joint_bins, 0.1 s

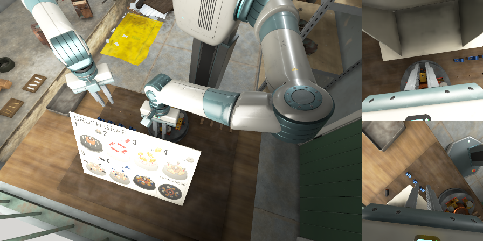R joints 94 28 -93 101 -87 88 13, 601 -101 163, 0 0 -100, -87 50 0, 23. L joints 99 31 -112 117 -102 73 -73, 564 135 85, 18 5 -98, 32 -95 0, 19. Torso joints 729. Base. Camera 729 333 746, -37 -23 -90, -59 81 3

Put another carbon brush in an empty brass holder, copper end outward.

127 129 129 124 128 126 124 46 131 128 130 129 131 130 127 40 128 128 128 128
